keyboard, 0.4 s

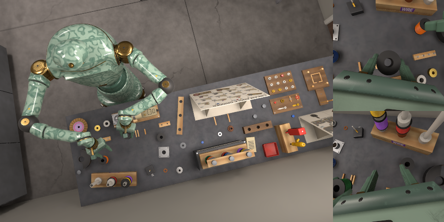R -375 1266 -110, 32 84 -43, -81 1 -59, 61. L -247 1292 0, -9 85 -52, -99 -1 17, 56. Base. Camera 1405, 1 99 12, 100 -1 0

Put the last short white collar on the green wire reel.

R> a18 f29 w88 k1 q21 L> x10
